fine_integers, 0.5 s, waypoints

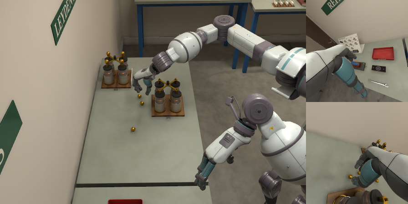R 511 -797 127, -3 -1 -100, 36 -93 0, 33, tips 22 31 153, 30 84 154, 6 84 154. L 777 -31 402, 0 0 -100, -100 0 0, 119, tips 22 14 152, 30 -130 154, 6 -130 154. Base. Camera 1322 352 1243, -46 -60 -65, -79 62 -1
51117,-79715,12690,30865,5770,-446,3314,2178,3087,15310,2954,8443,15435,568,8439,15421,77679,-3096,40157,22198,-22196,-29,11900,2154,1355,15194,2991,-12964,15358,582,-13017,15446,0,0,0

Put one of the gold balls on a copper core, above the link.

50778,-82077,5607,30833,5685,70,3267,2171,3161,15295,3032,8485,15427,610,8402,15410,77719,-3097,40147,22200,-22195,-45,11900,2154,1355,15194,2991,-12964,15358,582,-13017,15446,4,-13,1
